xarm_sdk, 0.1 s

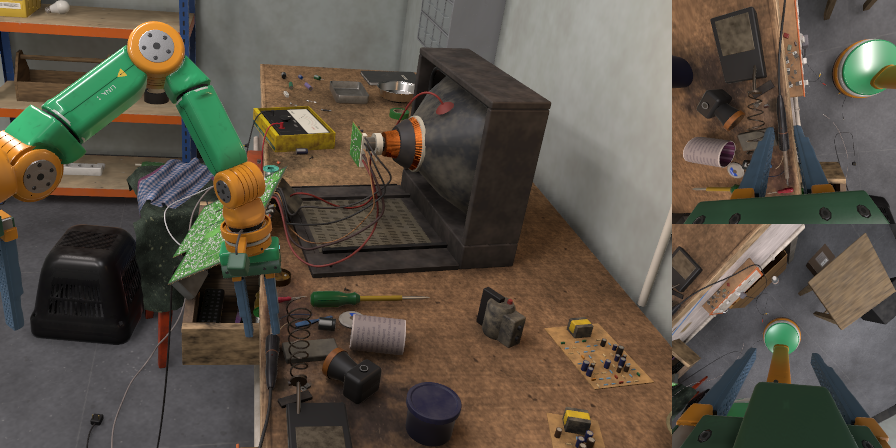R 279 6 291, 0 0 -100, 0 -100 0, 80. L 270 411 86, 15 8 -99, -73 -67 -17, 28. Camera 840 -201 706, -53 71 -47, 77 63 8
right.set_servo_cartesian([278.8, 5.6, 290.7, 179.9, 0.1, 0.0])
right.set_gripper_position(850)
left.set_servo_cartesian([270.4, 411.0, 85.9, -170.5, -2.1, -47.8])
left.set_gripper_position(293)

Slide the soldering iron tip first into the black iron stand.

right.set_servo_cartesian([278.7, 5.7, 290.7, 180.0, 0.0, 0.0])
left.set_servo_cartesian([271.1, 411.7, 81.0, -170.5, -2.1, -47.8])
